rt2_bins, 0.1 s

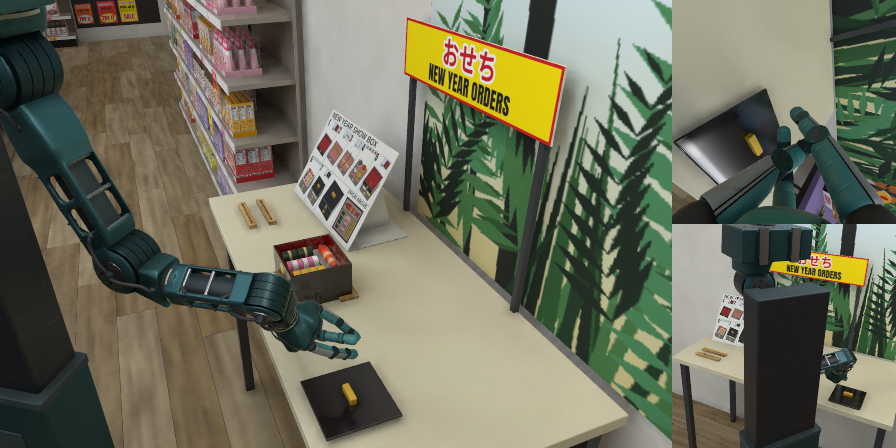R 164 -487 98, 43 -65 -63, -33 -76 56, 31, tips 0 35 135, 16 9 162, -16 9 161. Base. Camera -608 -672 810, 84 22 -49, 24 -97 -2

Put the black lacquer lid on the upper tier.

0 117 122 122 136 118 119 202 128 128 128 128 128 128 128 128 128 128 128 128
